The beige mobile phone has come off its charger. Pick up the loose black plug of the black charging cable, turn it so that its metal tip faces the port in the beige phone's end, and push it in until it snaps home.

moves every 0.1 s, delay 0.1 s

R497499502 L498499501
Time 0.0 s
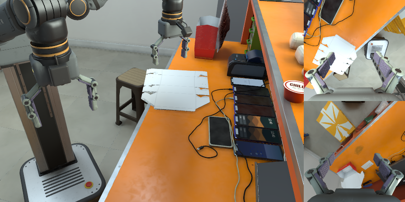C535 R449585356500600500587500549106e385548403 L512597451500600500413500451106e486535529

L500498501
Re499500500 L507496501498501498500
L520491500494503496500
L537486501490505494500
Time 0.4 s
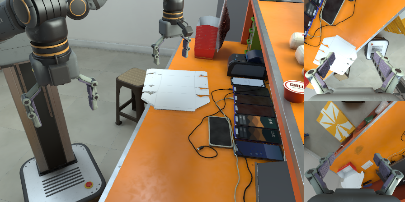C535 R449585356500600500587500549106e385547403 L514596451502600498412500452106e486536529

R497500502 L553483503488507492500
L565483508487508490500
L572486513487509488500
L574494518488509488500e507556497
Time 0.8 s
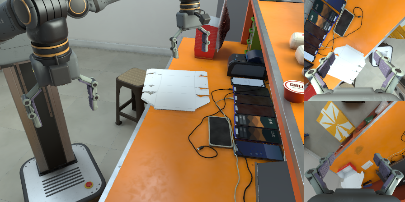C535 R449585356500600500587500549106e385547403 L536590452510598481408502461106e488549532

L572507521490510489500e509563487
L565522519492511491500e509564475
Re499503500 L553537512495513494500
L538549501498515497500
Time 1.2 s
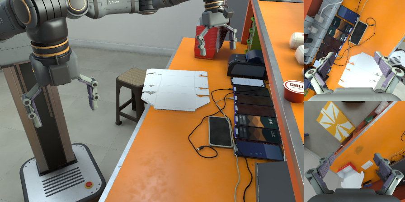C535 R449585356500600500587500549106e385546404 L558594458516594469404507471106e491565528

L522556488501518500500
L507557476503520502500
L495552468503521503500
L487544465503521503500
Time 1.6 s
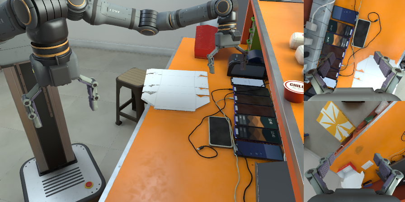C535 R449585356500600500587500549106e385547403 L566613454507594467400505493106e492581512

L483534467503519503500
Re500505500 L483524473502515502500
L487514482502510501500
L492506491
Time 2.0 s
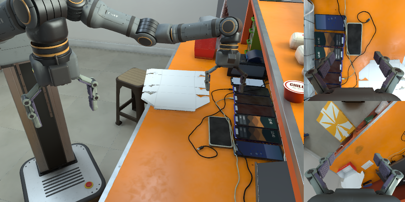C535 R449585356500600500587500549106e385546403 L561626443496595469401500515106e491586496

hold
L497499500500500500500
hold
hold
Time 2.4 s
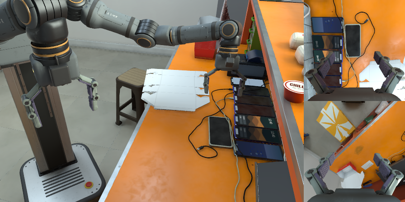C535 R449585356499600500587500549106e385547403 L560627441494595470402500518106e491587494

hold
hold
L497498501
L496497502
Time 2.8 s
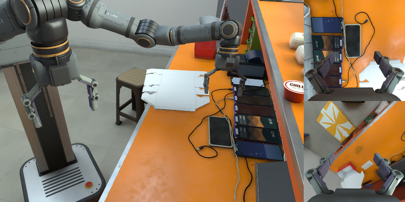C535 R449585356500600500587500549106e385547403 L560627441494595470402500518106e491587494

hold
hold
hold
hold
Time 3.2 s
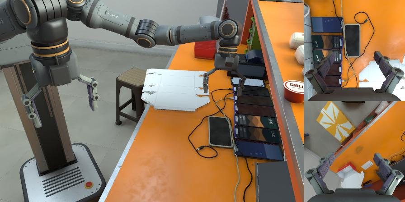C535 R449585356500600500587500549106e385546403 L560626441494595470402500518106e491587494

R500508502503505496500
R505516502507510492500
R508523502510515489500
R509523501511516488500
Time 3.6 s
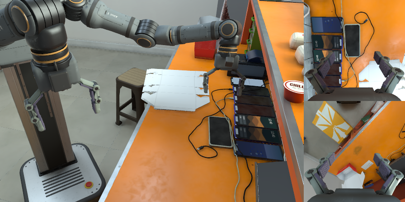C535 R451589356507600506591491540106e385552402 L560626441494595470402500518106e491587494

R509522501511516488500
R509521501511516489500
R508520502512516490500
R507519501512516490500
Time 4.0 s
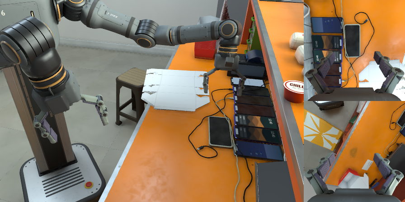C535 R456597356522596517595475519106e383561399 L560626441494595470402500518106e491587494

R506518501512516491500 L498498501
R505517501512516491494
R504516501513516492500
R504515501513516492500
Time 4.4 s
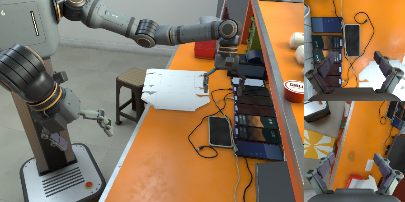C535 R458603355536590525593464496102e381570397 L560626441494595470402500518106e491587494

R503515501514516492500
R502514501514515492500
R501514501514515493500
R500512501514515493500
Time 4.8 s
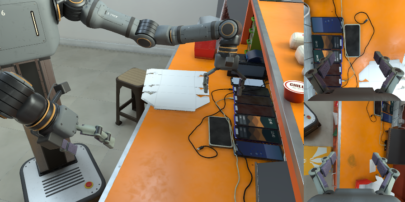C535 R460608355548582531588459475100e378577397 L560626441494595470402500518106e491587494

R499512500515515494500
R498512500515515494500
R498511500516515494500
R497511501516515495500
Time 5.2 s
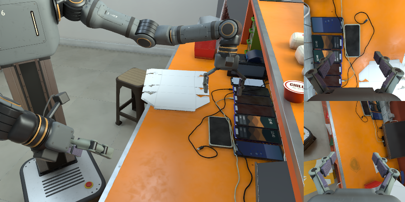C535 R460613355559573535578460452100e375585397 L560626441494595470402500518106e491587494

R496510501516514495500
R495510501516514495500
R494509500516514495500
R493509500517513495500
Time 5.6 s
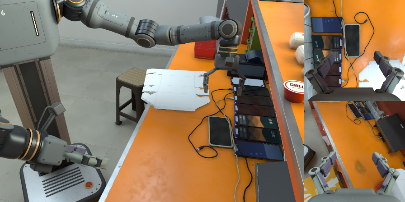C535 R459617355571561536563468429100e370596399 L560626441494595470402500518106e491587494

R492508501517513495500
R491508501518513496500
R490507501518512496500
R490507502518512496500
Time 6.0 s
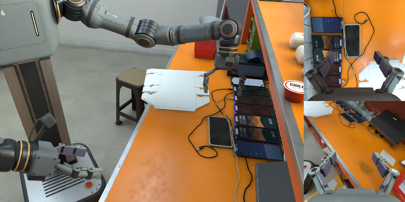C535 R457620355578551536551480416100e366602400 L560626441494595470402500518106e491587494

R488507502518511496500
R488506502518511496500
R491503501513507497500
hold
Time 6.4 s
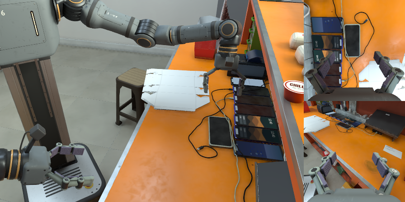C535 R454623355585539535539497408100e361609403 L560626441494595470402500518106e491587494

R498499501
hold
hold
hold
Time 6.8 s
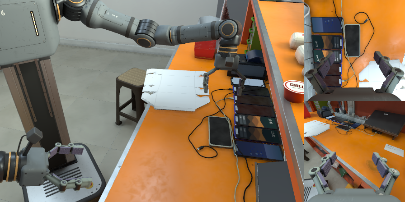C535 R453623355586537535537500407100e360610404 L560626441494595470402500518106e491587494

hold
R498498501
R497498501
hold
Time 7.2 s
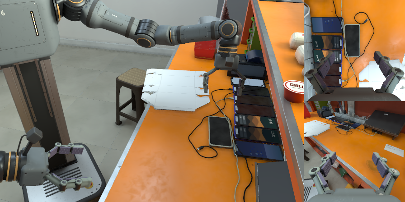C535 R453623356586537535537500407100e360610404 L560626441494595470402500518106e491587494

hold
hold
L498499501
R499503501e501504499 L498502501e500504497
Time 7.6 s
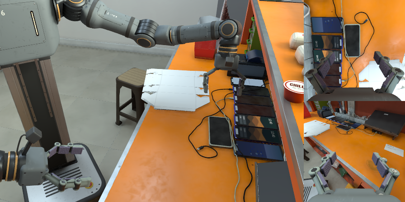C535 R453623356586537535537500407100e360611404 L560626441494595470402500518106e491587494

R499509501e501511499 L498509501e500511497
R499518501e501519499 L498518500e500520497
R499526500e501524499 L498526500e500525497
R499532500e500526499 L498532500e499528497
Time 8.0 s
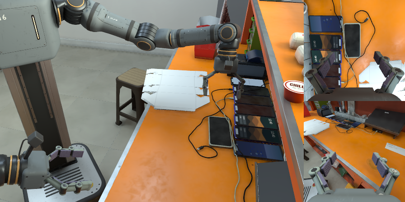C535 R453628356586537535537500407100e360617404 L560632441495595470402500518106e491593494

R499530500e500526499 L498530501e499528498
R498528501e500526499 L498527501e500527498
R498526501e501526499 L498525501e500526497
R498526501e501526499 L498525501e500526497
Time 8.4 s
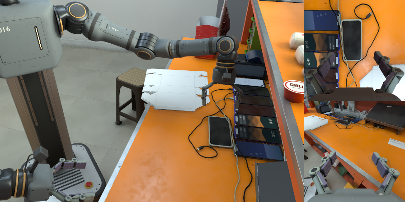C535 R453639356586537535537500407100e360626404 L560643441494595470402500518106e490603494

R499526500e501525499 L498526501e500526497
R499525500e501525499 L498525500e500526497
R499523500e501525499 L498523500e500525497
R499517501e501524499 L498517501e501523497
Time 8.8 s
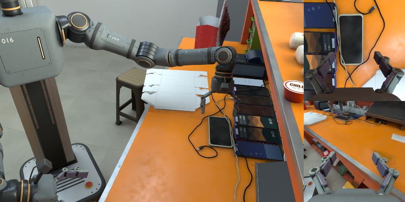C535 R453648356586537535537500407100e360633404 L560651441494595470402500518106e490610494

R499510501 L498509501
hold
hold
hold
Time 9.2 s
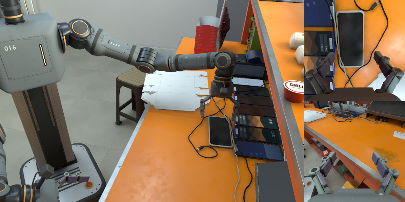C535 R453651356586537535537500407100e360640404 L560655441494595470402500518106e491616494

hold
hold
L498499500500500500460
L498499501500500500460
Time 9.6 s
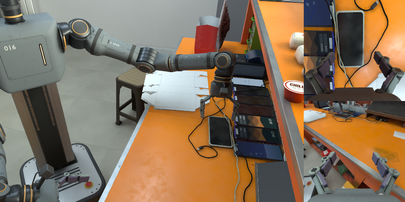C535 R453651356586537535537500407100e360640404 L560655441494595470402500518106e491616494

L498499501500500500460
hold
L498499500500500500460
L498498500500500500460
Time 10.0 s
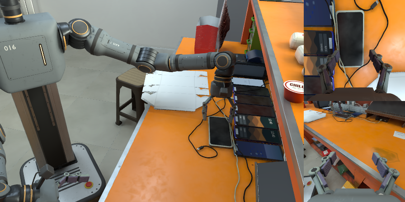C535 R453651356586537535537500407100e360640404 L559655442494595470402500518078e491616494

L498498500500500500465
hold
hold
L499500501
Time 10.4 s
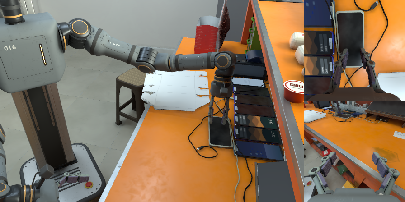C535 R453652356586537535537500407100e360640404 L559655441494595470402499518036e491616494

L499502501
L498505501
L498508501
L498508501
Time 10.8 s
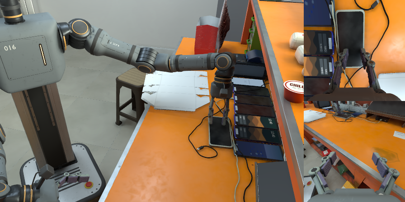C535 R453652356586537535537500407100e360640404 L560657441494595470402500518036e490616494

L498507501
L495506501500497500500
L491505501500494500500
L486505502500491500500
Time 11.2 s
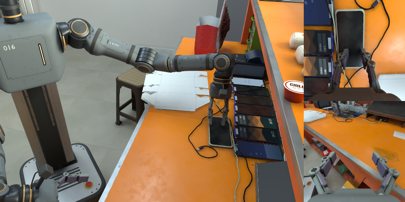C535 R453651356586537535537500407100e360640404 L559657442496595469401501515036e490617497

L482504502500489501500
L480504502500487501500
R499499500 L481503502501487501500
L485503502501490501500
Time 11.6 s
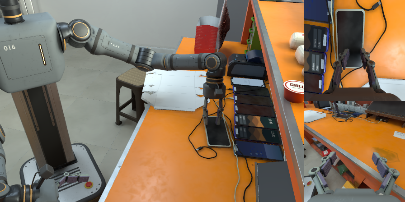C535 R453651356586537535537500407100e360640404 L554657442501595469400501502036e489620505

L490503501
hold
hold
hold
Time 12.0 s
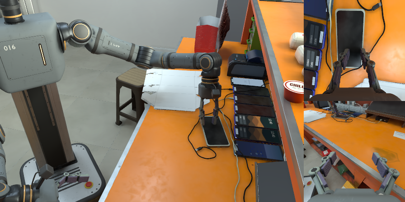C535 R453651356586537535537500407100e360640404 L551657442503595469400501496036e488620510

L498498501500500501540
L498494500500500501540
L501494493500501501540
L503495486500502501540
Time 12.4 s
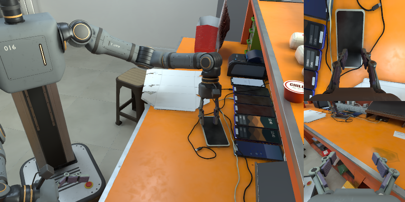C535 R453652356586537535537500407100e360640404 L551656442502595469400500496051e489620509

L505497480499502501540
L505499478500502501529
L506499478500502500500
L504500479500502500500
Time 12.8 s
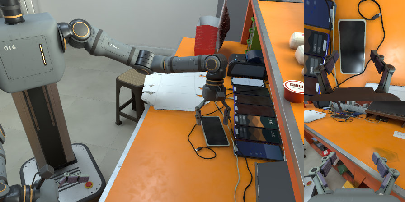C535 R453652356586537535537500407100e360640404 L553656435499595469400498498093e489621500

L503504485
L500509493
L499512499
L499512501
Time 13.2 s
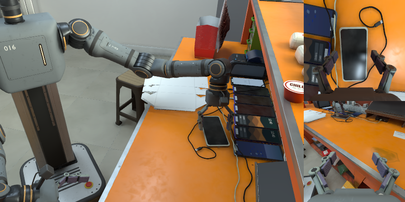C535 R453652356586537535537500407100e360640404 L555658430498595469400498500093e488620491

L498508501
hold
hold
L499498501500500500460
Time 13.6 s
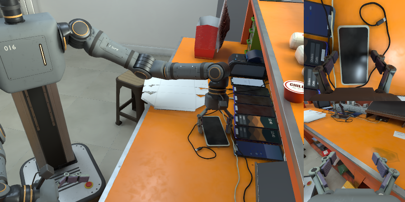C535 R453651356586537535537500407100e360640404 L555661430499595469400499500093e488622491

L499498501500500500460
L499498501500500500460
L498498500500500500460
L498499500500500500460
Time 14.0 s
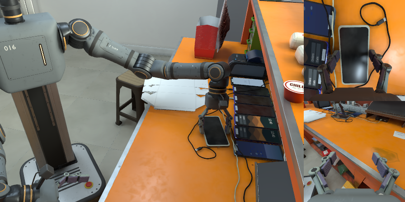C535 R453651356586537535537500407100e360640404 L555661430499595469400499500084e488622491

L498499500500500500490
L498499500500500500490
L498499501500500500490
hold
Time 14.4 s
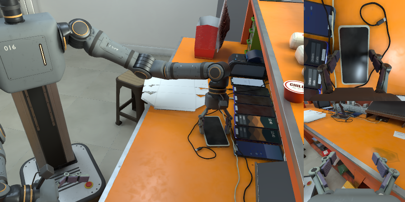C535 R453651356586537535537500407100e360640404 L555661430499595469400499500083e488622491

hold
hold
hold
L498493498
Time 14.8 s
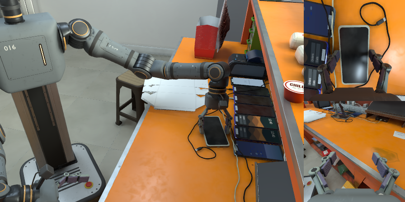C535 R453651356586537535537500407100e360640404 L555661430499595469400499500083e488622491

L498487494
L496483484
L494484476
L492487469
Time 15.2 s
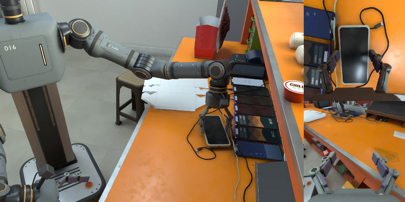C535 R453651356586537535537500407100e360640404 L554657427498595469400498500084e488621489

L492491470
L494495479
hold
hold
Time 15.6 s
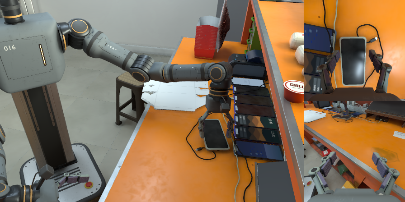C535 R453652355586537535537500407100e360640404 L552655418499595469400498500084e487618480

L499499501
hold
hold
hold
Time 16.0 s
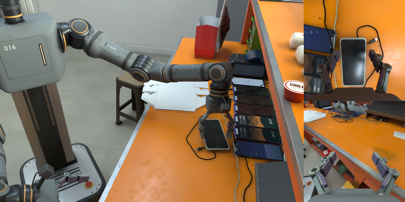C535 R453651356586537535537500407100e360640404 L552655418499595469400499500084e487618479

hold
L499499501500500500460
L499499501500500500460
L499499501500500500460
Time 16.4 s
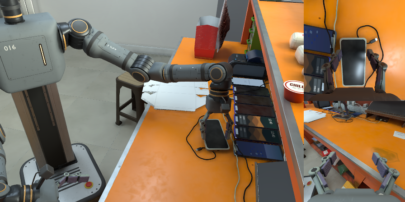C535 R453651356586537535537500407100e360640404 L552655418499595469400498500074e487618479

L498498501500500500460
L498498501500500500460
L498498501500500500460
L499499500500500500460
